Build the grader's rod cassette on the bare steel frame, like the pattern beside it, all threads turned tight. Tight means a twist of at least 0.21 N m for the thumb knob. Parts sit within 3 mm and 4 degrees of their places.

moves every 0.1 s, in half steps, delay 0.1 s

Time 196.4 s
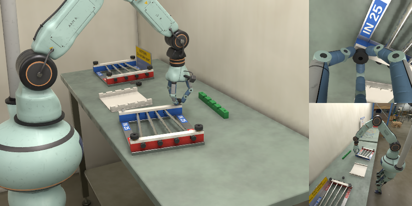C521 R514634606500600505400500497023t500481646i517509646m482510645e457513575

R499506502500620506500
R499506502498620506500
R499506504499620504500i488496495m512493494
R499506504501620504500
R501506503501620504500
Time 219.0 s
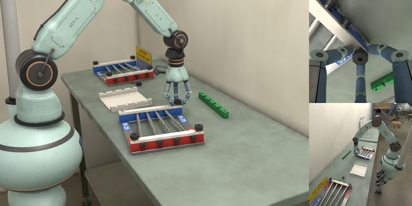C521 R513635606500600500577500564032t500476645i522512646m481512645e456514577

R499500502500380500500
R499500502500380500500m506500498
R497500501498380499500
R497500501498380499500
R499500502497378501500
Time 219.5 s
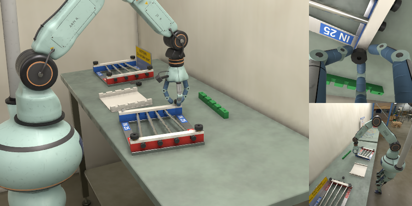C521 R513635607501600500475500597031t500476645i522512646m483512644e457514577

R500500500499380502500t500501500
R500500500500380500500t500502500
R500500500500380500500t500498501i496498500m499497502
R498500499498380499500t500497501m494500503
R498500499498388499500m494501503
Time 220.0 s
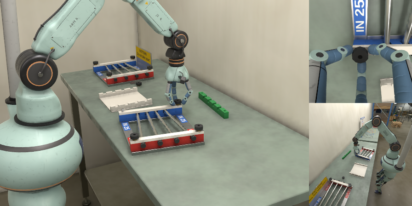C521 R513635607500600500402500519029t500475646i520511646m485511645e457514577

R500500500500430500500t500502499i498499499m500499500
R502500501500480500500t500509497i491495496m509494496
R502500501500542500500t500514495i485490492m517490492
R502500501500590500500t500513495i483489490m516490491
R500500500500612500500
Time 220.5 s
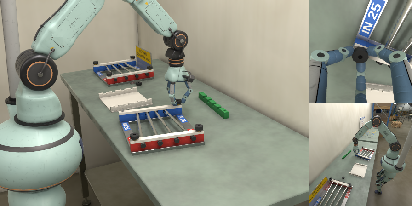C521 R513636607500600500400500500023t500479645i517511646m486509645e457514578

R500500500502618501500m513491492
R500500500503618499500
R499500497500618500500i484491491
R498500499500616500500
R496500499500616500500
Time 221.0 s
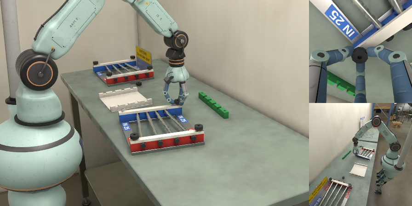C521 R514636607500600500454500589022t500478645i516511645m486508645e457514578

R496498499502618501500
R496500499502616501500i487490492
R494500500502616501500
R494500500502618501500
R493500502502616501500
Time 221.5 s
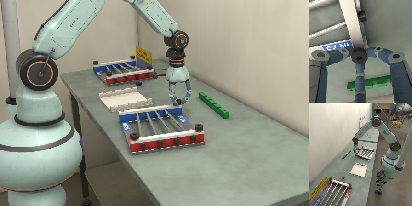C521 R514636607501600500557500582022t500479645i515511645m485508645e457514577

R495500503502616501500
R495500503502616501500m516492491
R494500504502618501500
R494500504502618501500
R496500505502616501500
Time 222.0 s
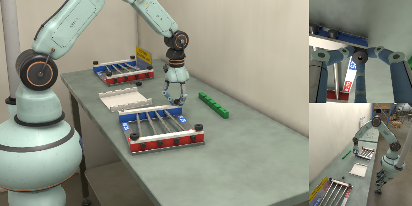C521 R514636606500600500599500487022t500480645i515512645m484509645e457514577

R496500505500616500500
R497500508500616500500i487487492m516490491
R497500508501608498500
R500498506503598499500
R500498506503594499500
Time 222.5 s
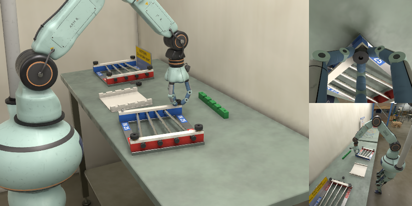C521 R513636606500600500539500408023t500480645i516512646m485510645e457514577

R500500506501586498500
R502500507500554500500
hold
hold
R503498505501500498500
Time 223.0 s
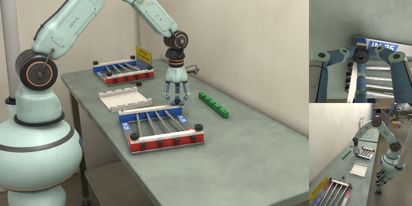C521 R513636606500600500489500401022t500480645i517512646m486510645e457514577

hold
hold
R503500505500500500500t500507497i488490493m511492494
R503500505500494500500t500502499i496497498m504497498
R503498505500460500500t500499500i501500500m499500500
R503500505500424500500t500497500i503501500m498501500
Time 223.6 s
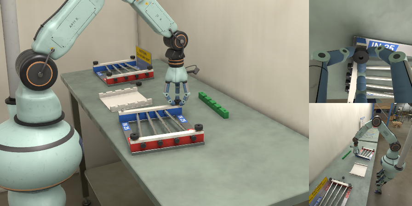C521 R513636606500600500490499401023t500480645i517513646m486511645e457514578

R501500503500406500500t500497500m498501500
R501500503500402500500t500501502i502497500m497500501
R502500501500402500500t500501502i502498500
R500500500500408500500t500502502
R500500500500442500500t500501499i498498499m504499499
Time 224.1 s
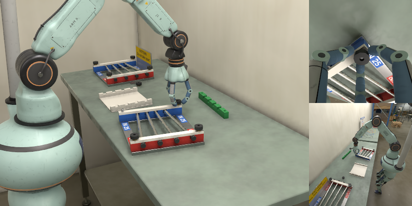C521 R513636607500600500565500424030t500479646i520513646m479511646e457514578

R502500501500486500500t500507497i490494496m511495495
R502500501500534500500t500512494i483490492m518491491
R500500500500574500500t500512494i483490491m519490490
R500500500500590500500t500508496i487494494m515492492
R500498500502592501500t500506497i489496495m513492494
